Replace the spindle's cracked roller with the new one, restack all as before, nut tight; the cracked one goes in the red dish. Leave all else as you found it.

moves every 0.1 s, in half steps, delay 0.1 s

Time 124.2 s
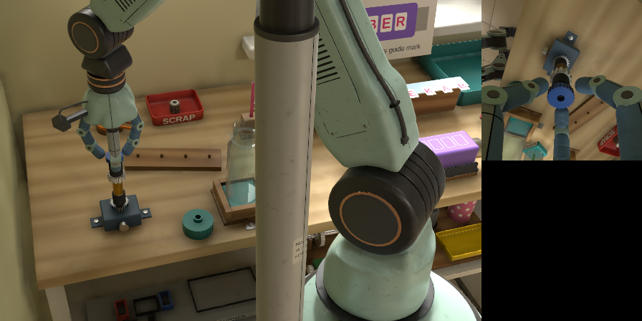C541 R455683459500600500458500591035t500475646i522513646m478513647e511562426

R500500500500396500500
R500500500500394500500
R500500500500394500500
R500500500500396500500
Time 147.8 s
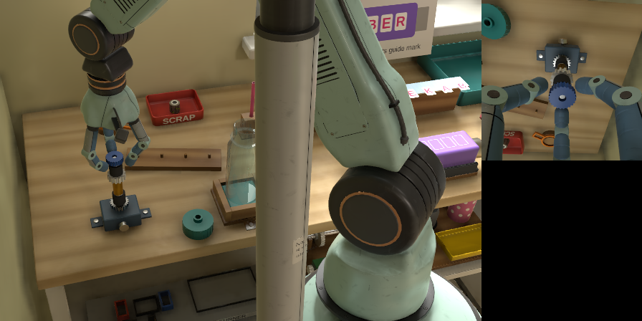C541 R455684459500600500400500497035t500474646i522513647m478513646e511562426

R500500500500394500500
R500500500500394500500
R500500500502396501500
R500500500502398501500
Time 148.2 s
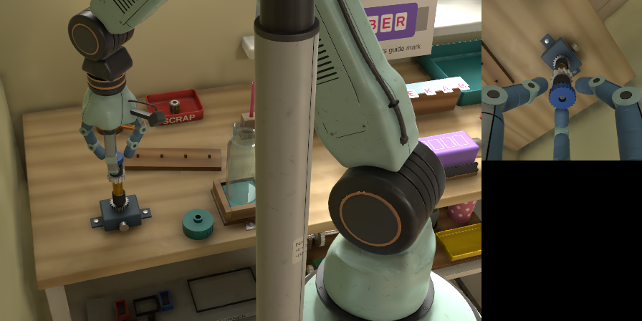C541 R455684459500600500431500427035t500474646i522513647m478513646e511562426

R500500500500396500500
R500500500500396500500
R500500500502396501500
R500500500502394501500
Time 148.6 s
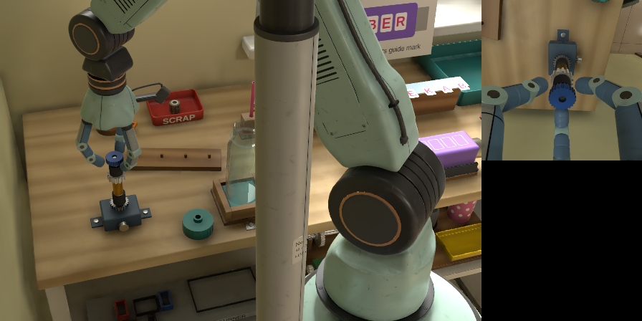C541 R455684459499600500502500400035t500474646i522513647m478513646e511562427

R500500500501402498500
R500500500501438498500
hold
hold
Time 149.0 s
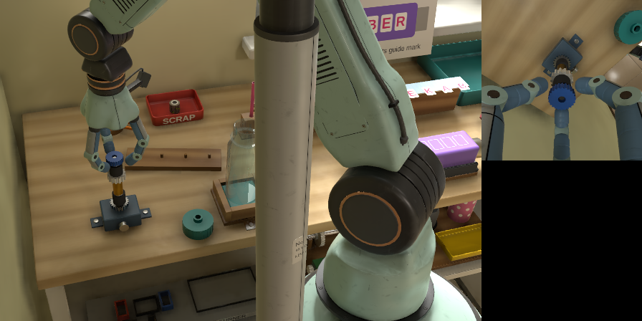C541 R455684459500600500548500412035t500474646i522513647m478513646e511562426

hold
Rt500505500i495497499m504498500
hold
Rt500505500i495497500
Rt500505500i496497500m504498500
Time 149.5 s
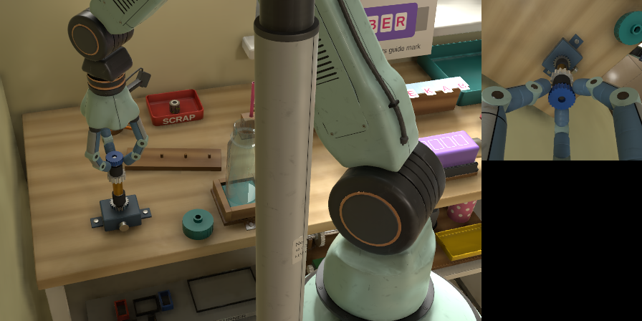C541 R455684459500600500547500412028t500478647i519511646m480511646e511562426

Rt500502500i501500500m499500500
Rt500504498i495497497m505497497
Rt500508496i489494494m511493494
Rt500512494i484491492m516491492
R500500500500512500500t500511495i486492493
R500500500500534500500i486492493m514492493
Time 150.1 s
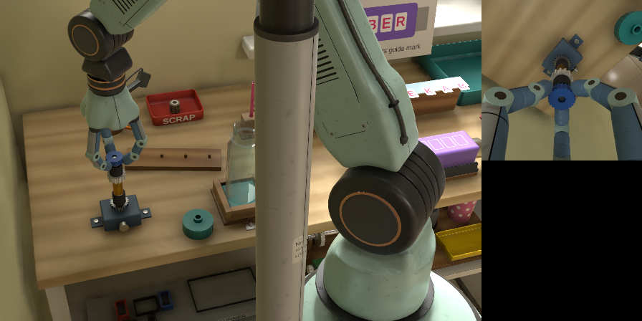C541 R455684459500600500546500411024t500481646i517510646m482511646e510562426

R500498500499560502500
R500498500499584502500
R500500500500598500500
R498500499498602499500
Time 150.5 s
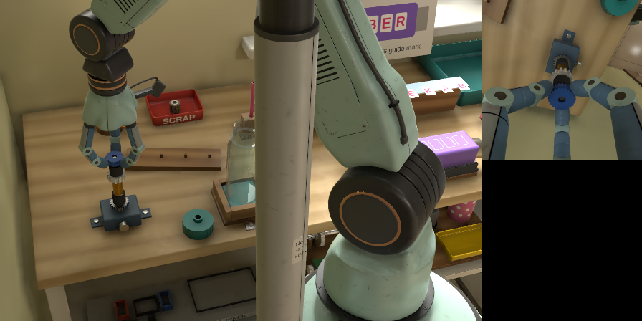C541 R455684459500600500489500401024t500481646i517510646m482511646e511562426

R500498500498604499500
R499500502500604500500
R499500502500602500500
R500498500500602500500
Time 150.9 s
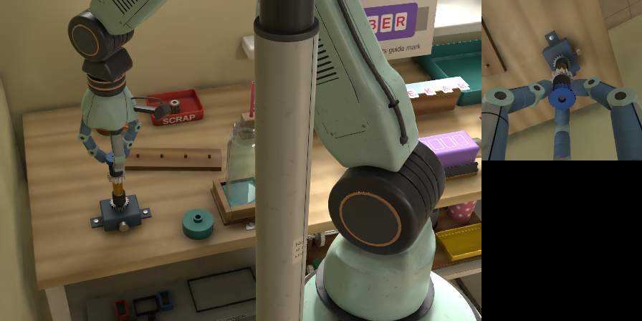C541 R455684459500600500429500430024t500481646i517509646m483511645e510562426

R499500502500604500500i485494492m512491494
R499500502500602500500
R499498502499602502500
R499500502499602502500
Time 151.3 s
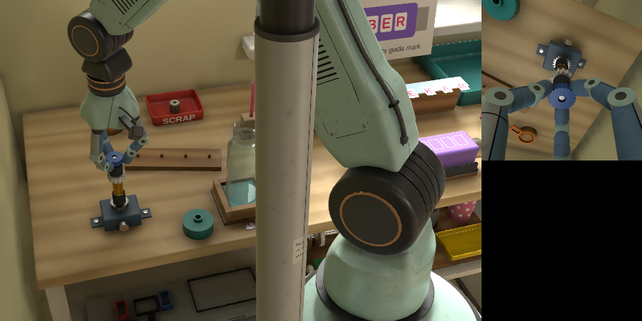C541 R455684458500600500400500508024t500480646i517510646m482510646e510562426

R499500502500604500500
R499500502500602500500
R500500503500602500500
R500500503499602502500
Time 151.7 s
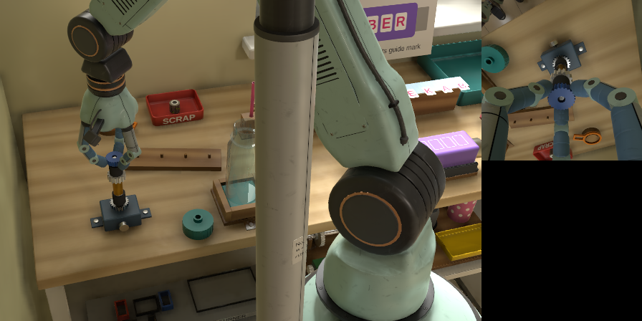C541 R455684458500600500427500569024t500480646i517510645m482510646e510562426

R502500501499602502500
R502498501500602500500
R502500501498602499500
R502500501500602500500
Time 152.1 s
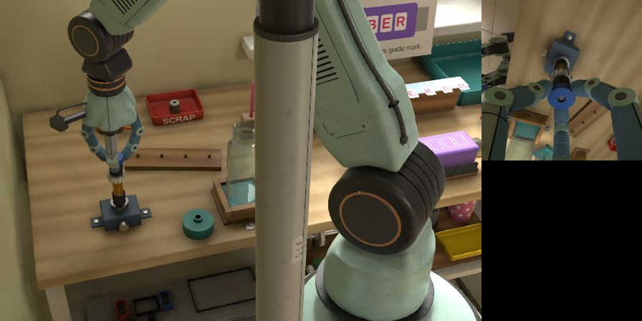C541 R455684459500600500495500600024t500480646i517510645m482510646e510562426

R502500501500604500500
R500500500500602500500
R500500500500586500500
R502500501500552500500
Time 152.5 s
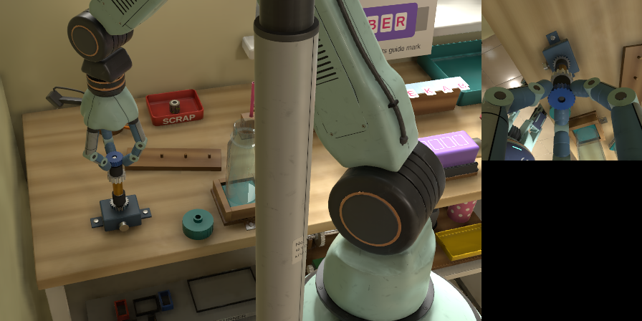C541 R455684459500600500570500572024t500480646i517509645m483511646e510562427

R502498501500530500500
R500500500500524500500i484496494
R500500500500524500500
R500498500500524500500i483498494m510488494
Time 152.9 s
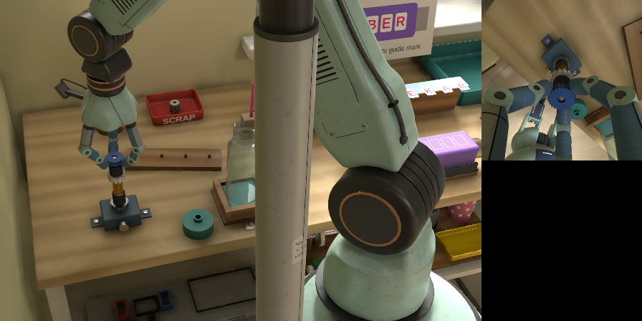C541 R455684459500600500581500558024t500480646i518507646m484513646e510562427

R500500500500524500500
R500500500500524500500i482499493m510487494
R502500501500524500500
R500500500500524500500i482500492m510486493
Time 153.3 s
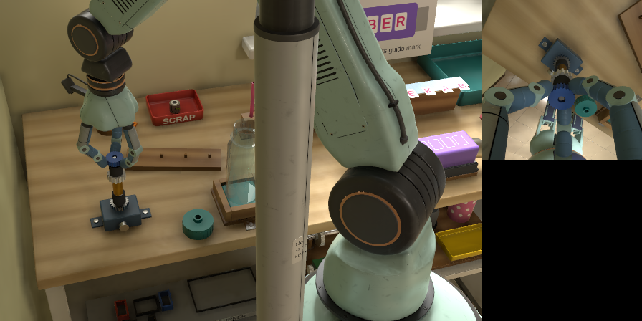C541 R455684459500600500591500541024t500480646i517508646m484513646e510562427

R500500500500524500500
R500500500500524500500m509485493
R500500500500524500500
R500500500500524500500
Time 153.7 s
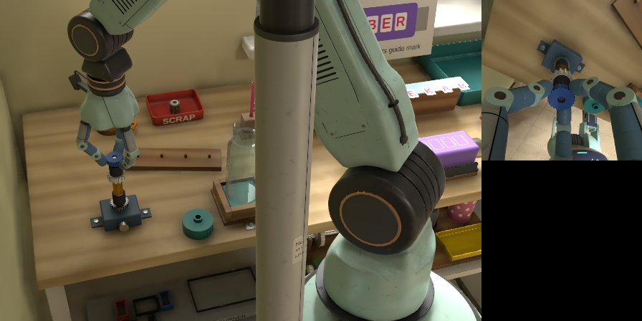C541 R455684459500600500596500526023t500480646i517508646m484513646e510562427

R500500500500524500500i483500493m508484493
R500500500500524500500
R500500500500524500500
R500500500500524500500
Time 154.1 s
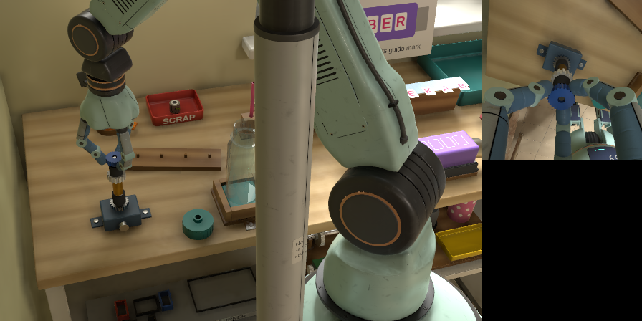C541 R455684459500600500600500510023t500480646i517508646m483512646e510562427

R500500500500524500500i482501493m508483493
R500500500500526500500
R500500500500526500500
R500500500500524500500
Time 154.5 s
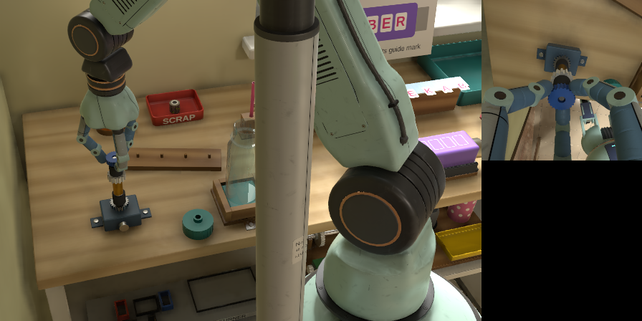C541 R455684459500600500600500492023t500480646i517508646m483511646e510562427

R501500498500520500500
hold
hold
R500498497t500509497i489498496m509491495
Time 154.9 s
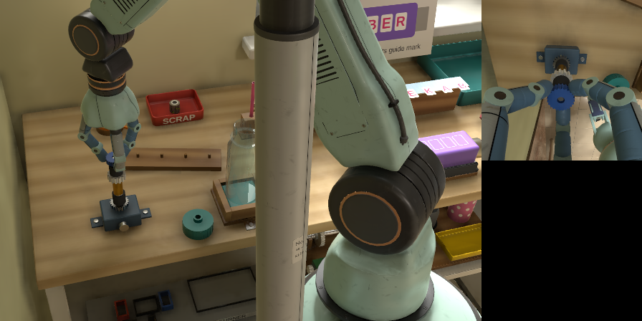C541 R455684459500600500598500482024t500480646i517507646m483512646e510562427

Rt500503499i495501499m502495499
Rt500499500i501501500m499500500
Rt500497500i502502500m496501500
R500498500t500495500i503503500m495501500
R500496500t500482500i515511500m483507500
R500482500t500472500i525518500m476512500
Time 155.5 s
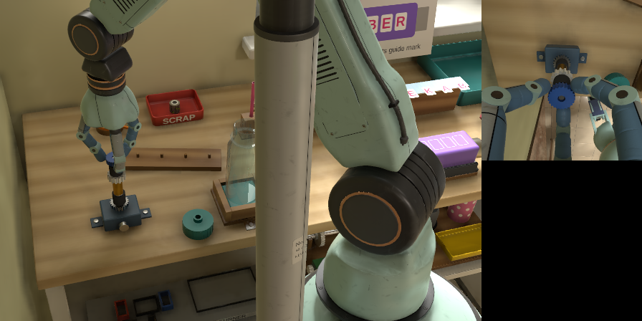C541 R455683459500600500598500481036t500473647i522511646m477515646e511562426

R501464498t500474500i524516500m477512500
R512444491
R526430482i507504500
R548436471m497501500
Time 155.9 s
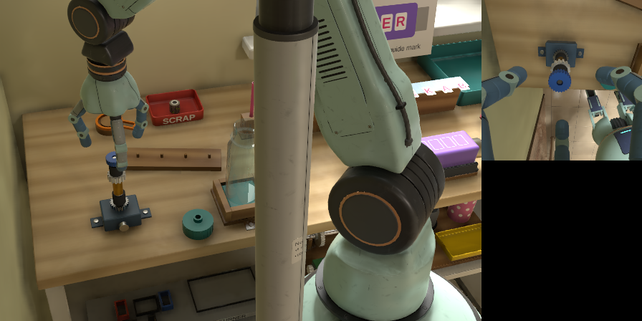C541 R457674458500600500598500481087t500448647i545525646m456526647e515559424

R564448461
R569456457
R568460459
R552470469
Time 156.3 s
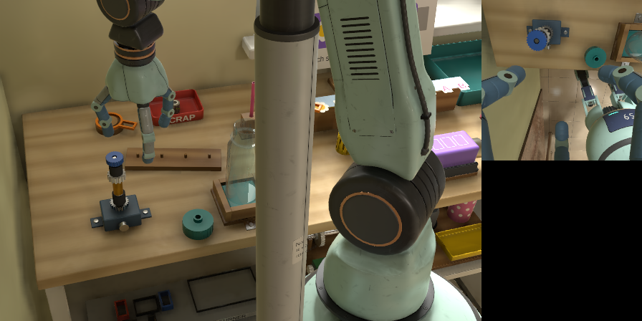C541 R472662448499600500598501481090t500447647i546526647m454526647e534549412

R532480479
R515490491
hold
hold
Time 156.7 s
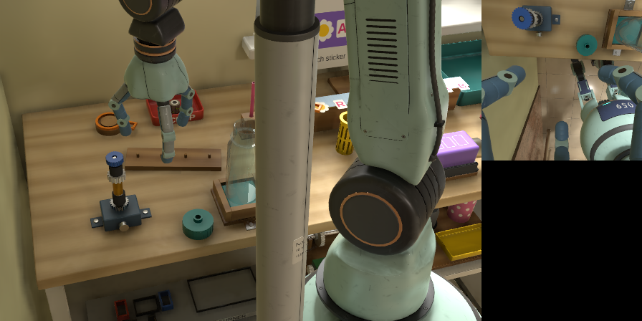C541 R476659445500600500598500481090t500447647i546526647m454526647e539547409

hold
hold
hold
hold
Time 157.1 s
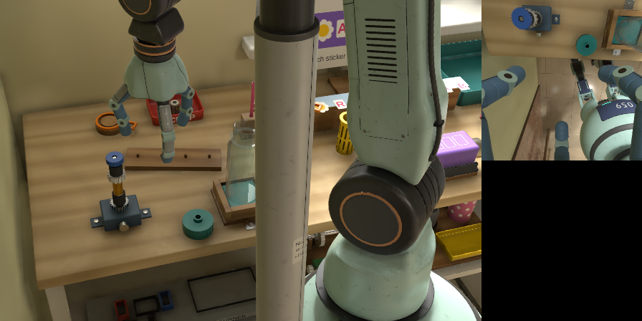C541 R476659445500600500598500481090t500447647i546526647m454526647e538547409

hold
hold
hold
hold
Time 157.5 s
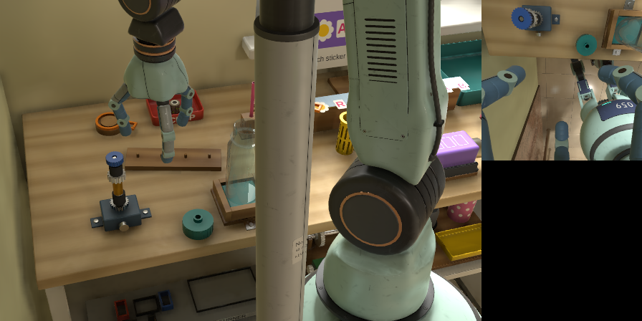C541 R476659445500600500598500481090t500447647i546526647m454526647e538547409

done
